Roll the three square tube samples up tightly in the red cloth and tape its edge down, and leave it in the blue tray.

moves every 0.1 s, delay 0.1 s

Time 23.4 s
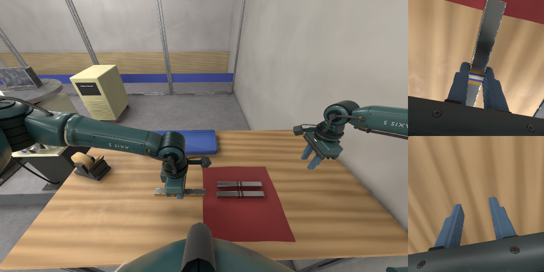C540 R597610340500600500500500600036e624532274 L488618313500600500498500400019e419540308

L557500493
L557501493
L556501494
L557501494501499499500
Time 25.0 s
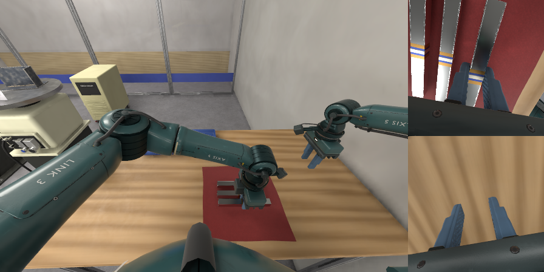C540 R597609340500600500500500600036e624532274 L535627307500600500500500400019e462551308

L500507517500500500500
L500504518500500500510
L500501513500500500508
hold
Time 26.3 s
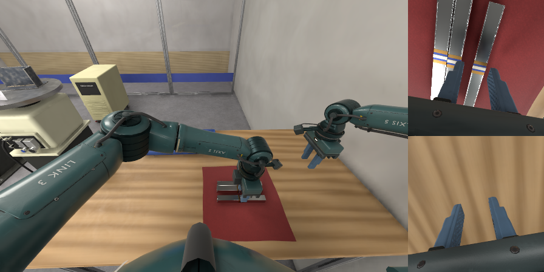C540 R597609340500600500500500600036e624531274 L535623315500600500499500400048e462548309

L500500507500500500522
L500501507
L500501507500500500518
L500501506
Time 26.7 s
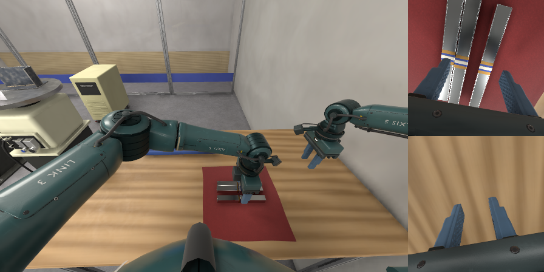C540 R597609340500600500500500600036e624531274 L535623318500600500500500400078e462549308

L500500506500500500518
L500501506
L500504506
L500513504
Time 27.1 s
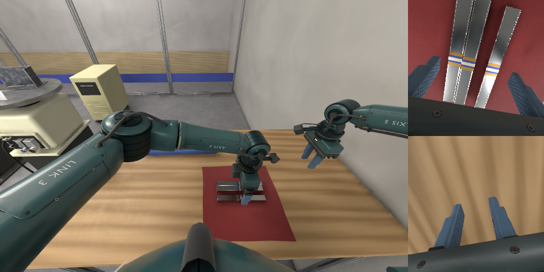C540 R597609340500600500500500600036e624532274 L535623320500600500500500400096e463549308

L500520502500500500486
L500516501
L499507501
hold
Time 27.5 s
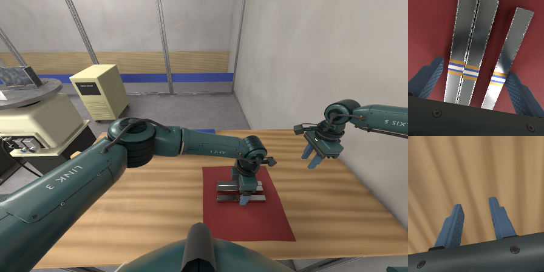C540 R596609340500600500500500600036e624531274 L535630321500600500500500400082e464553307

L500500500501500500486
L500500500
L500500500500500500500
hold
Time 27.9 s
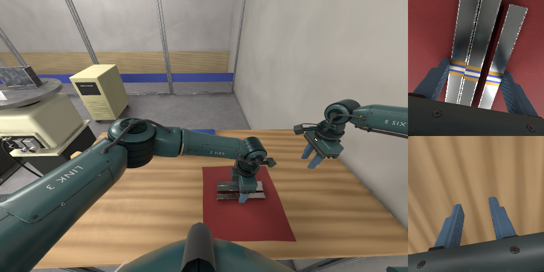C540 R596609340500600500500500600036e624531274 L535630321500600500500500400068e463553307

L500501500500500500486
hold
hold
hold
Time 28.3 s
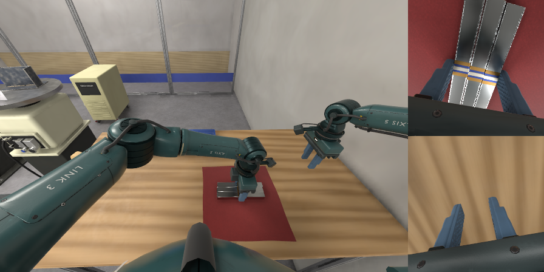C540 R597609340500600500500500600036e624531274 L535630321500600500500500400059e463553307

hold
L500501500500500500505
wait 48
L500502500500500500510
L500501500500500500505
L500501500500500500512
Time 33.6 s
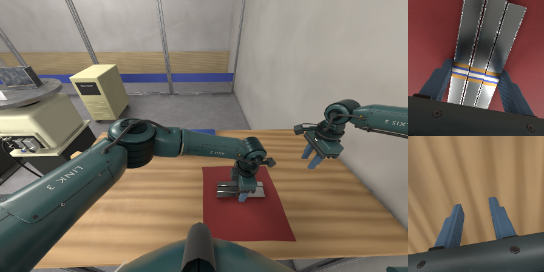C540 R597609340500600500500500600036e624531274 L535630321500600500500500400064e463553307

L501499500
R498500497499498500500 L500496499500501500505
R490503483499486500500 L498481497500504500500
R482507467500472500500 L494467493500510500487
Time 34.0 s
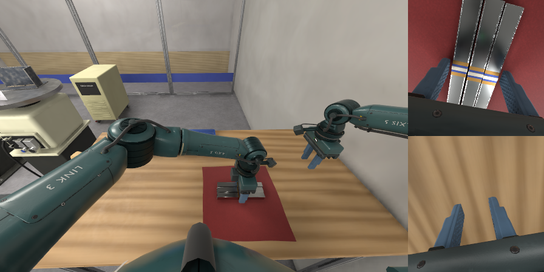C540 R594610335500600500487501599036e625532272 L534625320501600500496500400067e463551308

R477508458500465500500 L486469485500522501500
R476508457500464501500 L479481476500534501486e475481506
R476508458499464501500e510512480 L474491472499540501500e473486506
R476509458499464500500e508515482 L472495470499542501495e473490503
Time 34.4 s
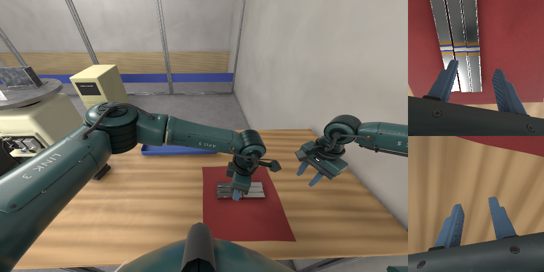C540 R584614318500600500439500579036e629535263 L525617311500600501450501414044e453543311

R477509457499464500500e506511484 L471499468499542501500e473493502
R476508457500464501500 L470502467499541501496
R476508457500464501500 L469505466499541501500
R476509457499464500500 L469505466499541501496
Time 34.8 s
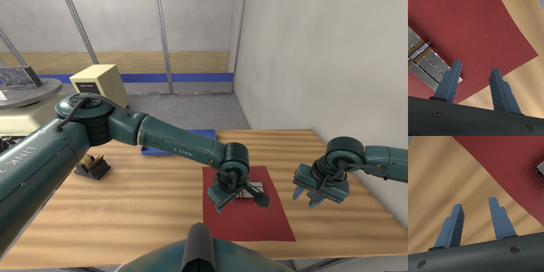C540 R574617300500600501407500538036e631539257 L513618297500600501409500458036e443541311

R477509458499464500500 L469505467499541500500
R478508461499467500500 L471505469499538500500
R486504475499479500500 L482503480500524501500
R495501490 L494501492500509501500
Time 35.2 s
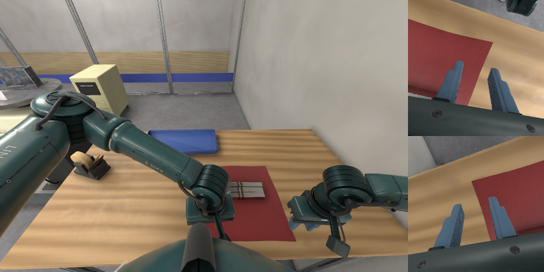C540 R567620287501600500400501501036e632541257 L503620287501600500400501499036e435539311

hold
hold
L500500500
hold
R499510499 L501510496
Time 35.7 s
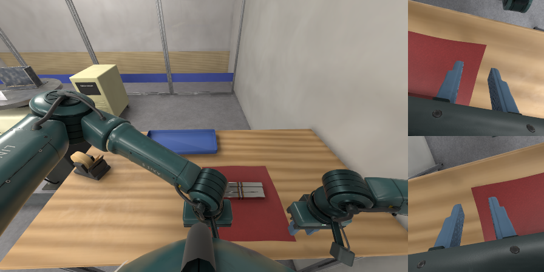C540 R567620287500600500400500500036e631541257 L503620287500600500400500500036e435539311

R496527495e496512509 L501527489
R495535494e496515513 L501534487
R497528496 L501528492
R499516499 L500516497
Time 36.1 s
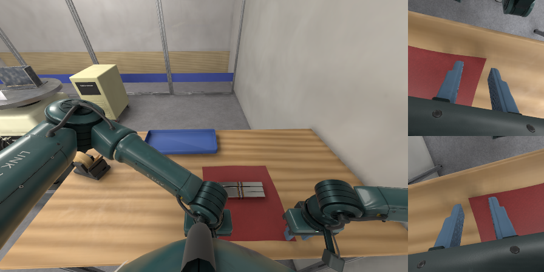C540 R565631285500600499400500501036e630545262 L503631283500600500400500500036e439547311

L500507499
R501506500500500500500 L499504500
hold
hold
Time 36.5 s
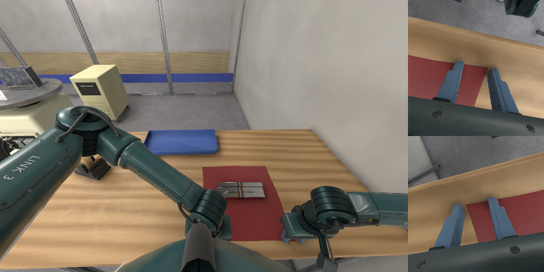C540 R565631285499600500400499500035e630546262 L504632283501600501400501500036e439548311

R499505500499500499494 L501504500499501501493
R497505500499500499487 L503503500499501501486
R497505500 L503503500
R499505500500500498490 L502503500500500502492
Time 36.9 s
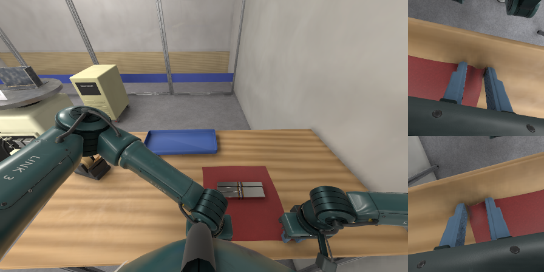C540 R564631285499600500400499500022e629546263 L505631283502600500400502501022e440548311

R498505500 L503503500
R499504500499501498494 L502503500500500501494
R498504500 L503503500
R499504500 L502503500499499501495
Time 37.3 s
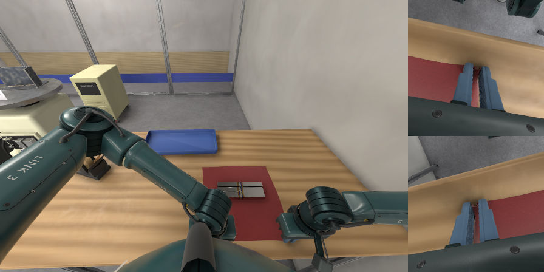C540 R562631285499600500400499500008e628546266 L506631283501600501400501501008e441548311

R498504500 L504503500
R497504500 L504503501500500501500
R497504499500500500500 L503503501
R499504499
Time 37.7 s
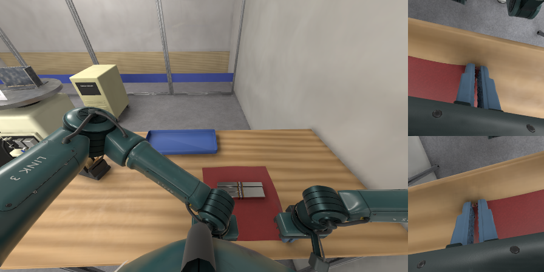C540 R561631285500600500400500501008e627547268 L508631283500600500400500500006e443548311

hold
hold
R500492503 L501491503
R500480508498500500500 L501478508499500500500
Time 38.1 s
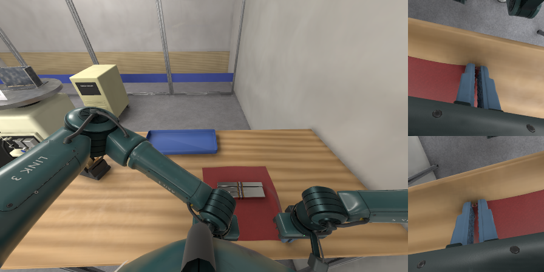C540 R561630285500600500400500501008e628546267 L508630283500600500400500500006e443548311

R500467518496500500500 L500465518497500500500
R500461526494500500500 L499460527494500500500
R500463535494500500500 L500462536493500500500
R500470540494500500500 L500468541494500500500
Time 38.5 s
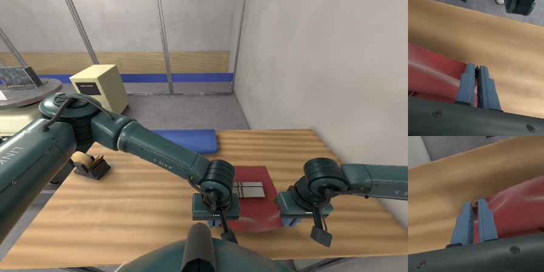C540 R561616296500600494400500501008e627540269 L508615294500600494400500501006e437539311

R500478545495500500500 L500477545495500499500
R499485548495500500500e484489527 L499485549495500499500
R500495549494500500500e479492531 L498494551494500500500
R501502549494500500500 L499501551494500500500
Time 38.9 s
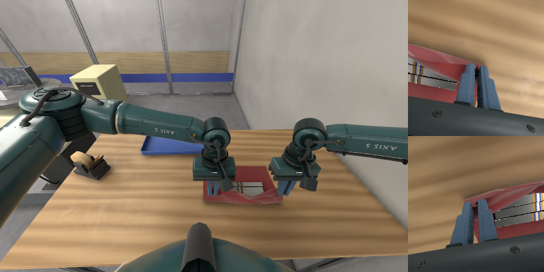C540 R561609315500599485400500501008e620536280 L508608314500599485400500501006e434538311

R501510545495500500500 L500510546495500500500
R500517539496500499500 L500518540497500500500
R500524531 L499524532
R501528523 L499528525
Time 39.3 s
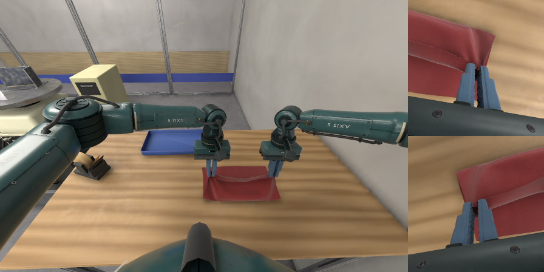C540 R561617333500598479400500501008e611540291 L508616332500598479400500500006e440545311

R501529515 L500530516
R501527508 L500529509
R500525502 L500525503
R501521497 L500521498500500500503
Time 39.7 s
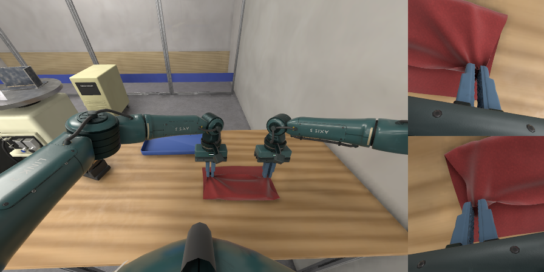C540 R561627336500598479400500501008e607545295 L508626335500598479400501501006e444551311

R500513497 L500513497
R500506499500500500508 L500506500500500500508
R500501501
R500500501500500500511 L500501501500500500507
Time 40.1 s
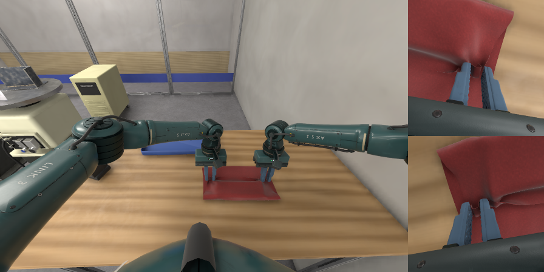C540 R561630335500598479400500501016e607547295 L508630335500598479400500501017e445554310

hold
R500499503501500500510 L500499502501500500511
R502492509504500500500 L498492509504500500500
R504484516508500500503 L496483517509500500504
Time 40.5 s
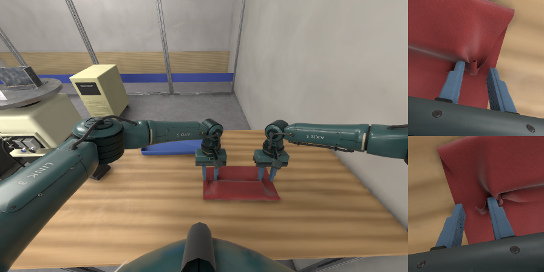C540 R561629337500598481400500501034e607546295 L508629336500598481400500501035e445553310

R509476523513500500500 L490475525514500500500
R513473524516500500500e513483489 L486473527516500500500e482472502
R510481517511500500500 L489481519511500500500e487481501
R504493506 L496492507e495493500
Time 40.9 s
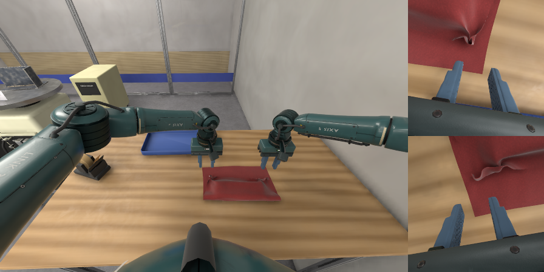C540 R565619345500600499400500501036e611540291 L504619346501600500400501501036e439543311

hold
R500500501500500500500
R500500500
hold
hold
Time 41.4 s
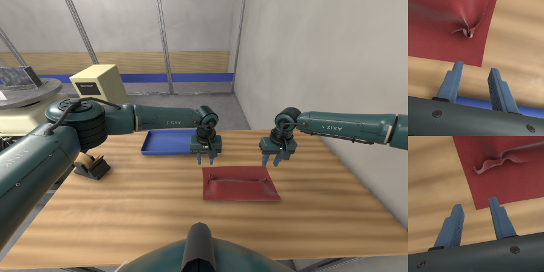C540 R565619346500600500400500501036e611540291 L504619346500600500400500501036e439543311

R501500499
hold
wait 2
R498518512 L500518506
R496533523 L500534511
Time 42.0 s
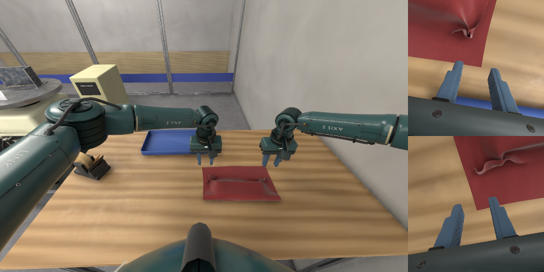C540 R566620346500600500400500501036e610542292 L504619346501600500400501501036e440545311

R497535519 L500536510
R499524509 L500523505
R500512501 L500510500
R499504500501500500493 L501503499501500500493
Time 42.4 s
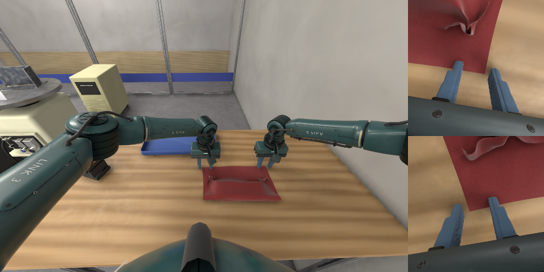C540 R564631352500600499400500501036e605547296 L504632349500600500400500501036e443552311

R498504500 L502501501
R498504499500500500489 L503501501500500500486
R498504499 L504501501
R498504499500500499492 L504500500500500500492
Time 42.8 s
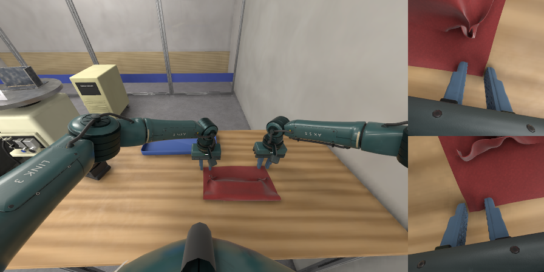C540 R563631352499600500400499501022e605547297 L505632349501600500400501501022e444552311

R496504499 L505500500
R497504499499500499494 L504500501500500501495
R496504499 L505501501
R497504499 L505501501500500500495
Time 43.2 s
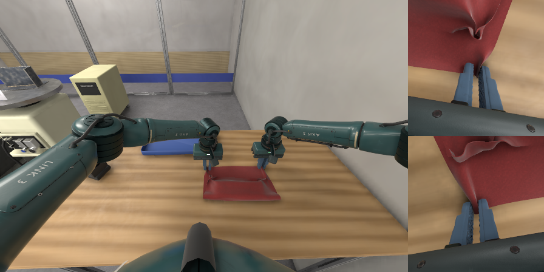C540 R562631352500600500400500501008e604547297 L506632349500600500400500501008e447552311

R495504499 L505500500
R495504499 L504501500
hold
hold
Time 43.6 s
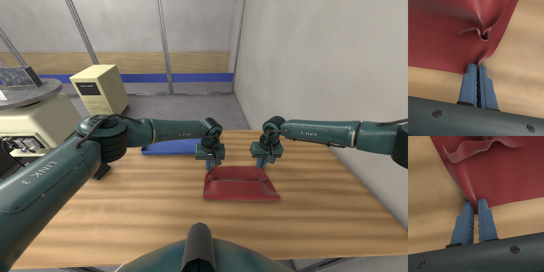C540 R560631353500600500400500501008e603547298 L508632349500600500400500501002e448552310

hold
R499493496501500500500 L500491497501500500500
R499481492504500500500 L500481493503500500500
R500470487509500500500 L500474488508500500500
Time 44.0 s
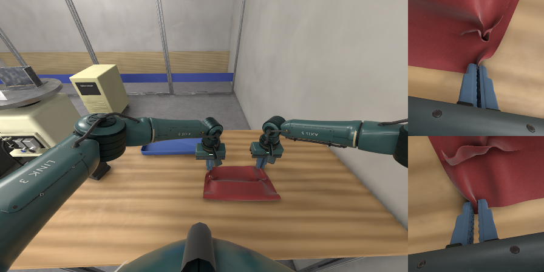C540 R560626350500600504400500501008e605545296 L508627347500600504400500501002e445549311

R500469481512500500500 L501473483512500500500
R500472476514500500500 L501475478514500500500
R500476472514500500500e526487472 L501478474514500500500
R500482468514500500500e524493471 L500484471514500501500
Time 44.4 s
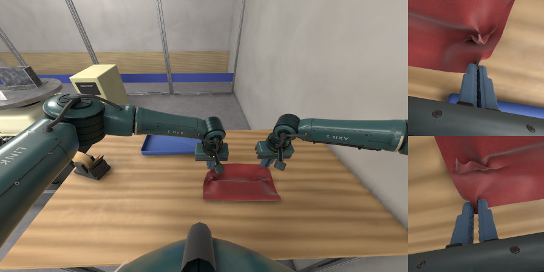C540 R560617341500598522400500501008e616539285 L508618339501598522400501501002e438539311

R499489466514500500500e521499472 L500490469514500500500
R500499465513500500500e518505474 L500499468513500500500
R500505467513500500500 L501504470512499500500
R499512470510500500500 L501510474510499501500
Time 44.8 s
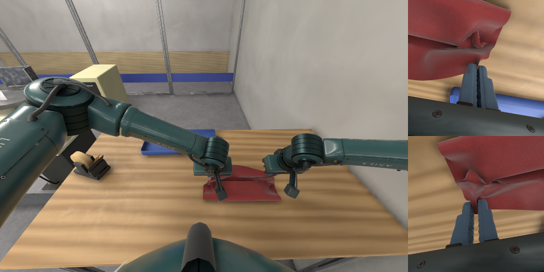C540 R560615325500591542400500501008e624540274 L508617325501591542400501500002e439534311

R500517475508500500500 L501514479508500501500
R500520482506500500500 L500517485506500501500
R500521485505499500504 L499518488505500500510
R500513492 L500511492503500500507
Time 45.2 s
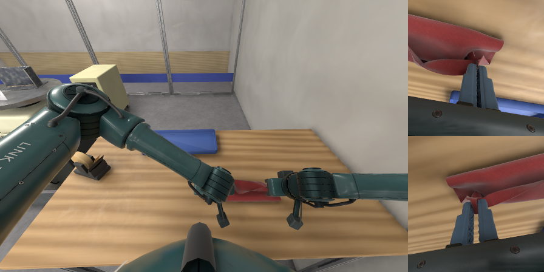C540 R560622319500587549400500501010e626546270 L508623319500587549400500500005e444538311

L500505497
R500501500500500500497
hold
hold
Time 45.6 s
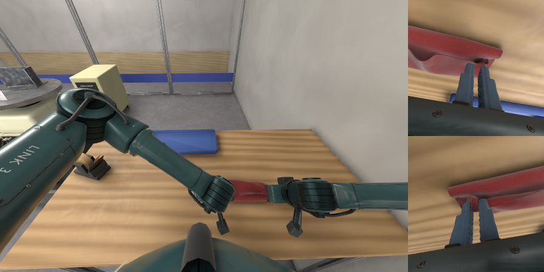C540 R560623318500587550400500500009e626547270 L508624318500586550400500500008e445539311

R500500500500500500509 L500500500500500500509
hold
hold
hold
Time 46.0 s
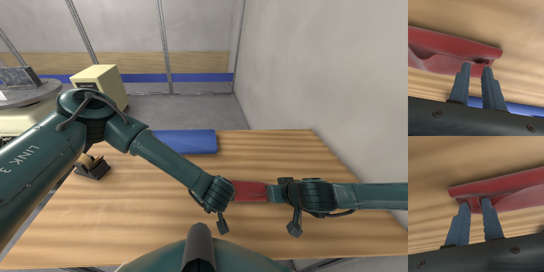C540 R560623318500587550400500500018e626547270 L508624318500586550400500500017e445539311

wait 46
R500500500500500500508 L500500499500500500509
L500501499
R500501499
hold
